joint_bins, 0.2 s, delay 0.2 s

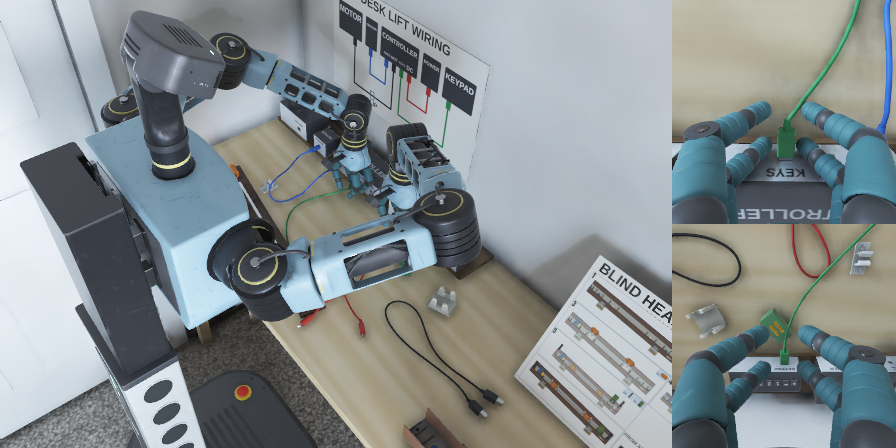R joints 107 30 -113 99 102 -74 -26, 469 -99 150, 0 0 -100, 0 100 0, 23, tips 19 -20 131, 19 20 131, -19 20 131, -19 -20 131. L joints 91 25 -116 75 -80 68 137, 533 144 39, -4 0 -100, 0 100 0, 25, tips 18 23 131, 19 -18 131, -19 -19 131, -19 20 131. Torso joints 659. Base. Camera -211 -781 1142, 42 55 -72, 80 -60 0

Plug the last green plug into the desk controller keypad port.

128 128 128 128 128 128 128 53 128 128 128 128 128 128 128 128 128 128 128 128 129 130 127 133 128 129 131 50 128 127 128 128 128 128 128 128 128 128 128 128 128 128 128 128
